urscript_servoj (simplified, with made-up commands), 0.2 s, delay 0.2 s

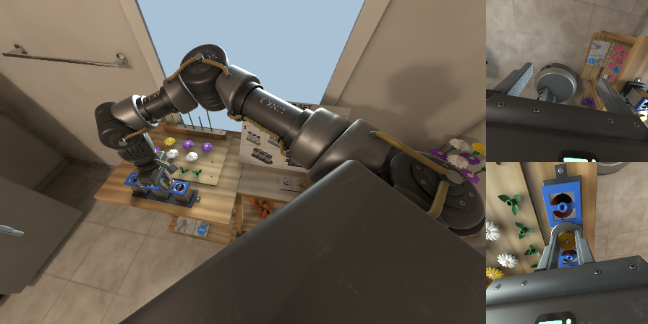R joints 95 -8 -111 76 -71 10 124, 517 36 115, 0 0 -100, -78 63 0, 27. L joints 119 56 -128 106 -73 12 -1, 481 440 202, 0 0 -100, 68 -74 0, 110. Torso joints 813. Base. Head -34 54. Camera 111 -41 649, 49 -33 -81, -56 -83 0
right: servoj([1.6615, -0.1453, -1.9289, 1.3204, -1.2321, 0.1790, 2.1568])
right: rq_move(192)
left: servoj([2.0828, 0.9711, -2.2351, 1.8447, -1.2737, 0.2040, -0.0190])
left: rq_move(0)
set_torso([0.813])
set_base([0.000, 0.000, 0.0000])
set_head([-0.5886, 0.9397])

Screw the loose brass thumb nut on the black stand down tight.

right: servoj([1.6530, -0.1435, -1.9132, 1.3151, -1.2486, 0.1682, 2.1864])
right: rq_move(222)
set_base([0.000, 0.000, -0.0001])
